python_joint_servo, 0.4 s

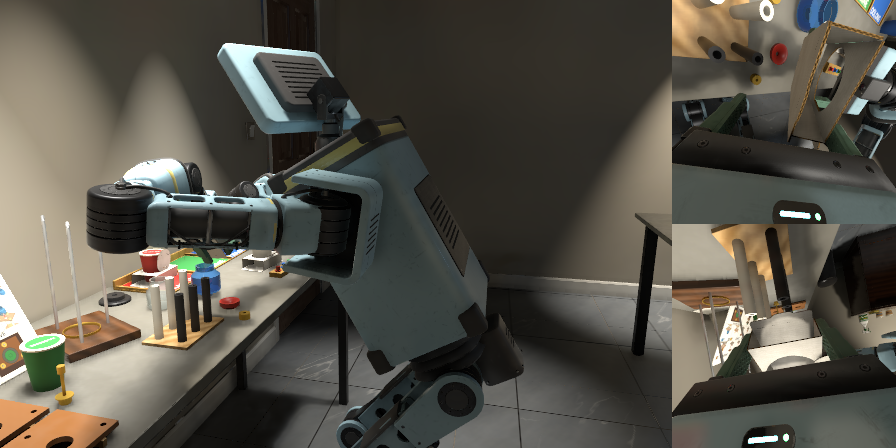R joints 105 49 -78 115 113 -42 141, 464 -36 188, 1 87 -50, -100 0 -2, 84. L joints 129 42 -89 122 106 -56 77, 418 26 224, -1 -61 -79, -1 -79 61, 100. Torso joints 360. Base. Camera -221 1126 533, 28 -93 -21, -96 -29 -1
right.servo_j([1.825, 0.847, -1.356, 2.014, 1.966, -0.727, 2.468])
right.gripper.move(0.084)
left.servo_j([2.244, 0.725, -1.545, 2.123, 1.856, -0.974, 1.351])
left.gripper.move(0.100)
torso.move(0.360)
base.move(0.000, 0.000, 0.000)

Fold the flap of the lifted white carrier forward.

right.servo_j([1.820, 0.848, -1.351, 2.011, 1.975, -0.730, 2.458])
right.gripper.move(0.080)
left.servo_j([2.271, 0.735, -1.491, 2.065, 1.926, -1.078, 1.149])
